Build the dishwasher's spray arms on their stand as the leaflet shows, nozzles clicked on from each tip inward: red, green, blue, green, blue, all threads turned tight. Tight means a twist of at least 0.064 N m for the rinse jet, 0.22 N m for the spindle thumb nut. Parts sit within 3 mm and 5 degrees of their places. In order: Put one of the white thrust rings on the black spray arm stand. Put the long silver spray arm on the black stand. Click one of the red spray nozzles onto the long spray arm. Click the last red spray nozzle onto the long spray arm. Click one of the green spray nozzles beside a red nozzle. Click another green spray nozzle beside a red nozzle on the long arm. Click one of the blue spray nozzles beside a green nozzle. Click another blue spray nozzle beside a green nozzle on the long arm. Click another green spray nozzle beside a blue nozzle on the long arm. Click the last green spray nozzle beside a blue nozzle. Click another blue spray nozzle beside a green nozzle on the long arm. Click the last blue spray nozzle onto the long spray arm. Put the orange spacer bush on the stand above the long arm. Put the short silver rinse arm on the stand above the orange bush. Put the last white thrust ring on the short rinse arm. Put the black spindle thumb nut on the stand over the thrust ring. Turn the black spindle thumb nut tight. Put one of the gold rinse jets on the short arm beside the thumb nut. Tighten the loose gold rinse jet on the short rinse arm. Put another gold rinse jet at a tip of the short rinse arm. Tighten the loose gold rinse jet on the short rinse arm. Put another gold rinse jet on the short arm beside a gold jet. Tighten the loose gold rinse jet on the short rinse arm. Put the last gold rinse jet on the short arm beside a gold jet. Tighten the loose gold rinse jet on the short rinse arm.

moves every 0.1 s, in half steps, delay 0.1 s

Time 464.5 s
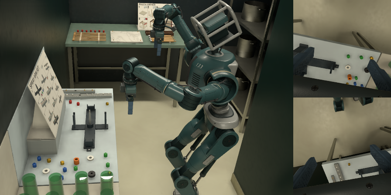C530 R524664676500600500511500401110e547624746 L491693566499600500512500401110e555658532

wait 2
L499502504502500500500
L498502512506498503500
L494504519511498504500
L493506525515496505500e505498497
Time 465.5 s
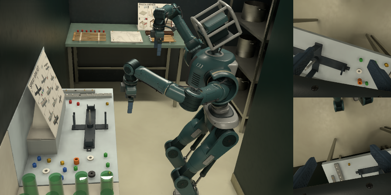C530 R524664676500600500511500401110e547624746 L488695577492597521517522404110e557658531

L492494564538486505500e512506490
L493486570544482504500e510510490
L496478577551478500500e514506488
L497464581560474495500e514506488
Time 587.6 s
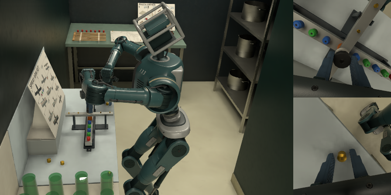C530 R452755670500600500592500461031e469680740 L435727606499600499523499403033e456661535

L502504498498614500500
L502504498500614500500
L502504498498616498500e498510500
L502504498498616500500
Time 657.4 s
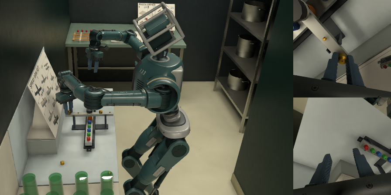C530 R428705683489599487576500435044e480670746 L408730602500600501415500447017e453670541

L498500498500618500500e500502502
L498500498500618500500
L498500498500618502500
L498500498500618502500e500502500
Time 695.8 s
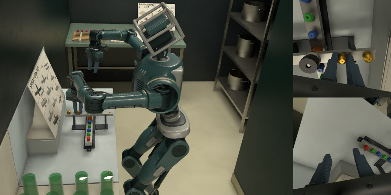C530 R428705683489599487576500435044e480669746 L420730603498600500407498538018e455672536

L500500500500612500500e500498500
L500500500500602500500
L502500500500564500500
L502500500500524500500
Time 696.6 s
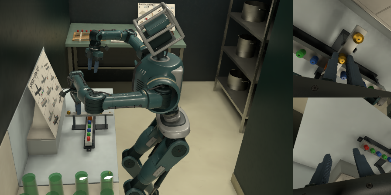C530 R428705683489599487576500435044e480668746 L420730603499600501465499594018e455672536

L500500500500604500500e500502500
L500502500500596500500
L500500500500560502500
L500500500500524502500
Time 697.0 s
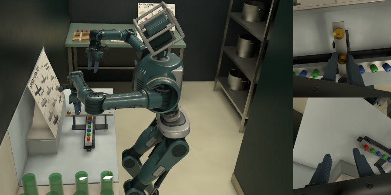C530 R428705683489599487576500435044e480668746 L420730603499600501528500596017e455673536

hold
hold
L500500500500500500514
hold
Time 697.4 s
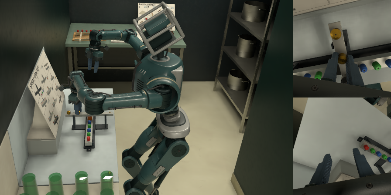C530 R428705683489599487576500435044e480668746 L420730603498600501530500595018e455673536

hold
hold
L500498498
L501480496
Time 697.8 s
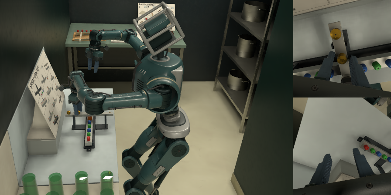C530 R428705683489599487576500435044e480668746 L420730603498600501530500595031e455673536

L507462487500496500500
L525464456500484500500e518474459
L543476425498470498500
L555488405500448498500
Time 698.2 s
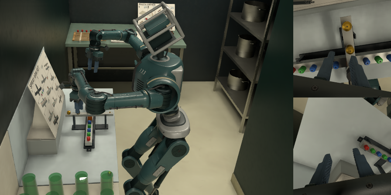C530 R428705683489599487576500435044e480668746 L425723594498600500519500598031e459669527

L558498401500430500500
L555506407498424500500
L552510414498422498500e563500429
L546512419498420498500e566500434
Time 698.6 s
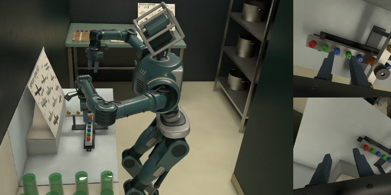C530 R428705683489598487576500435044e480668746 L437724574498600500465500594031e473669508

L543512425500422498500e566506442
L543514427500422498500e570508446
L543516429498422498500
L542518431498422498500
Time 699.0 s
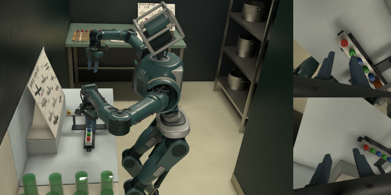C530 R428705683489599487576500435044e480668746 L447727558499600500418500558031e488670496

L542518431500422498500
L543520429500422500500
L543522427498424500500
L546526423498424498500
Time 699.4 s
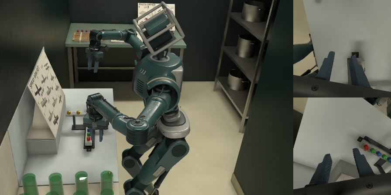C530 R428705683489599487576500435044e480668746 L456731542500600500400500502031e507674488

L546530419498422498500
L552538412500424500500
L553542408500430500500
L548544420498452500500
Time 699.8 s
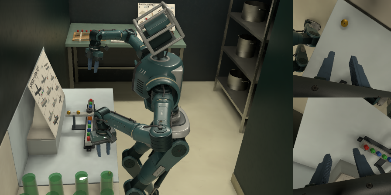C530 R428705683489599487576500435044e480668746 L467739523500600501415500448031e531675485

L537540438498476500500
L521526465
hold
hold
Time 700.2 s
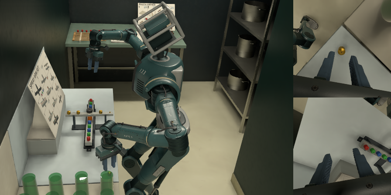C530 R428705683489599487576500435044e480668746 L472745515500600500421500439031e540675486

L498498500500500500500
L498502500
L500522502
L502540502
L502544502
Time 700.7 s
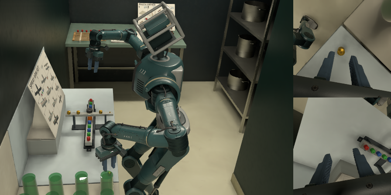C530 R428705683489599487576500435044e480668746 L472748515500600500421500439031e538675485

L502538502
L502522502
L500506500
hold
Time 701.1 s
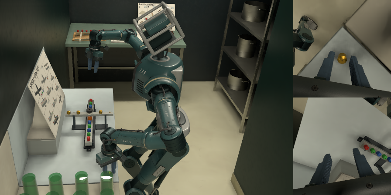C530 R428705683489599487576500435044e480668746 L472755515500600500421500439031e537676485

hold
L500500500500500500469
hold
hold
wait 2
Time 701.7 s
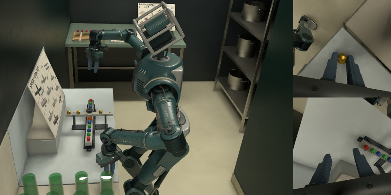C530 R428705683489599487576500435044e480668746 L472755515500600500421500439017e537676485

hold
L498490508
L498470520
L495454548500488500500
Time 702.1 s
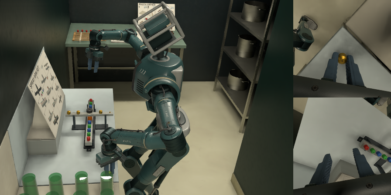C530 R428705683489599487576500435044e480668746 L472753517500600500421500439017e536676485

L490448582500466500500
L488450604498448500500
L488454612500436498500e400498501
L488458612500428498500e388490509
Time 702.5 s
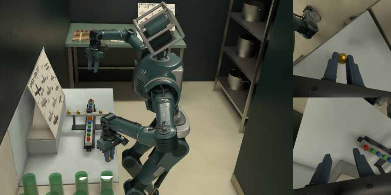C530 R428705683489599487576500435044e480668746 L470742535500600500441500419017e521676485

Re500504500 L489462606500424500500e382484520
L491466600500422500500
L489466598500422500500
L489466598500424500500
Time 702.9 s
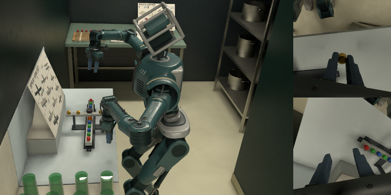C530 R428705683489599487576500435044e480669746 L468734558500600500494500400017e496673492

L489468600500424500500
L488468604500422500500
L489466610500422500500e398470592
L487466616502428502500e408466604
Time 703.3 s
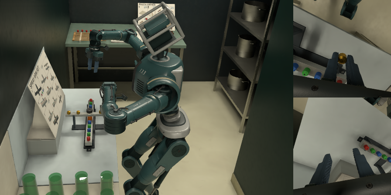C530 R428705683489599487576500435044e480669746 L465727580500600499549499413017e471668509

L487468618502436502500e421468613
L487476606500452500500e439476604
L490488584500474500500e459484584
L494496552
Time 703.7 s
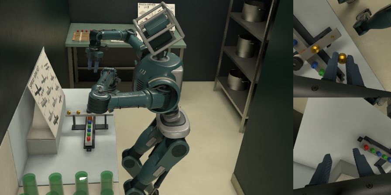C530 R428705683489599487576500435044e480669746 L463721604500600499580499440017e457662532

L498498522502498500500
L499500504
hold
hold
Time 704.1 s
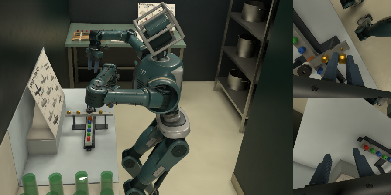C530 R428705683489599487576500435044e480669746 L462720609500600500581500441017e456662534

hold
L500516502502500502500
L499532504504500503500
L502536502
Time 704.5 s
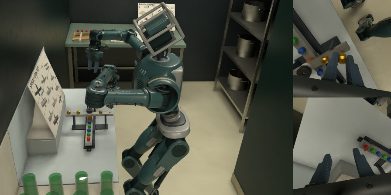C530 R428705683489599487576500435044e480669746 L462724609499600501581501441017e456664534

L500530500
L500520500
L500512500
L500510500
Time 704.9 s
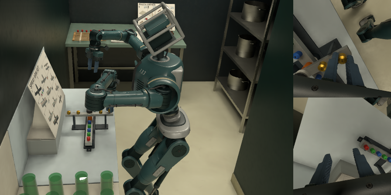C530 R428705683489599487576500435044e480669746 L462729609499600501581502441017e456667534

L500512500
hold
hold
hold
L500504500500548502505
